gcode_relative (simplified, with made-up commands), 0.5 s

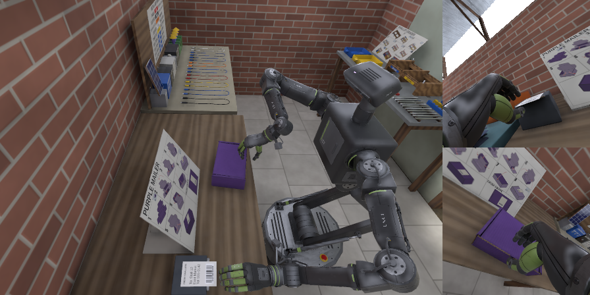R 441 -12 126, 9 0 -100, 99 -12 9, 39, tips 15 20 124, 21 74 125, 4 74 125, -12 75 122, -27 76 109. L 561 486 89, 90 0 -43, -42 -18 -89, 24, tips 15 -27 124, 21 -67 126, 4 -66 126, -12 -67 122, -27 -69 109. Base. Camera 610 758 905, -4 -73 -68, -100 1 4

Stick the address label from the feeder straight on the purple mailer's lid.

T1 G91 G1 X0.0 Y0.0 Z0.0 A0.0 B0.0 C0.0 S38.8
T2 G91 G1 X31.8 Y-4.1 Z-13.8 A-0.1 B0.0 C0.3 S24.2
